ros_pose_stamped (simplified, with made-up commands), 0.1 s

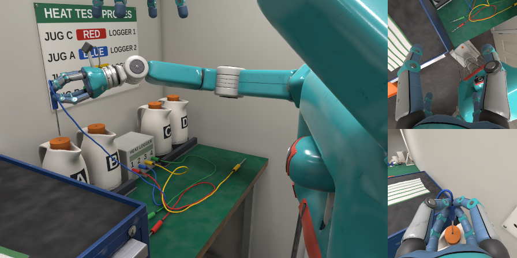R 716 -214 357, 75 64 -17, 35 -61 -71, 11, tips 0 -10 122, 10 0 122, 0 14 123, -14 0 123. L 417 -37 543, 0 0 -100, 0 -100 0, 126, tips 0 73 123, 73 0 123, 0 -73 123, -73 0 123. Base. Camera 230 468 532, 18 -92 -34, -98 -19 0
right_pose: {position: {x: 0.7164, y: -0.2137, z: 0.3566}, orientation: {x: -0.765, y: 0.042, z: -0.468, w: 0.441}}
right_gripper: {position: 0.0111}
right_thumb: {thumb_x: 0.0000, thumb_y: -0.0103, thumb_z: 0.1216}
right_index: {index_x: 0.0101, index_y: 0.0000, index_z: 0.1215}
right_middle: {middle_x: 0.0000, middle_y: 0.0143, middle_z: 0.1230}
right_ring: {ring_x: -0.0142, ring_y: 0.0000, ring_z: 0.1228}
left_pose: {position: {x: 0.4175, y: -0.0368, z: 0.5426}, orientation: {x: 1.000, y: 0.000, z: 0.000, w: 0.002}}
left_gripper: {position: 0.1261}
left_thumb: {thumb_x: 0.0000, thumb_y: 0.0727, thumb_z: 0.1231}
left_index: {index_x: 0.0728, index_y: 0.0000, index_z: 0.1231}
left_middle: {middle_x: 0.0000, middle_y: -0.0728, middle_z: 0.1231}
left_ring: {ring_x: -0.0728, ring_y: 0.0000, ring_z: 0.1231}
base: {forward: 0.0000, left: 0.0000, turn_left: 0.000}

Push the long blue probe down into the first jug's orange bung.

right_pose: {position: {x: 0.7170, y: -0.2120, z: 0.3486}, orientation: {x: -0.767, y: 0.043, z: -0.465, w: 0.440}}
right_gripper: {position: 0.0000}
right_thumb: {thumb_x: 0.0000, thumb_y: 0.0013, thumb_z: 0.1143}
right_index: {index_x: -0.0076, index_y: 0.0000, index_z: 0.1102}
right_middle: {middle_x: 0.0000, middle_y: -0.0077, middle_z: 0.1095}
right_ring: {ring_x: 0.0077, ring_y: 0.0000, ring_z: 0.1100}
left_pose: {position: {x: 0.4175, y: -0.0367, z: 0.5426}, orientation: {x: 1.000, y: 0.000, z: 0.000, w: 0.002}}
